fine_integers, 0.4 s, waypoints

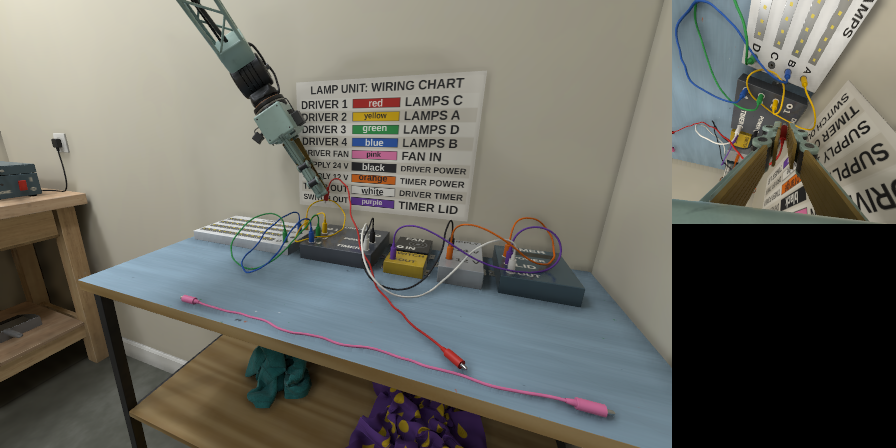R 960 -278 1002, 14 -50 -86, 97 26 1, 12. Camera 185 -648 1155, 89 36 -29, 38 -92 0
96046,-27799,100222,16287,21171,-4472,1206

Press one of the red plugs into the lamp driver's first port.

97327,-28124,93081,15074,20352,-5577,31
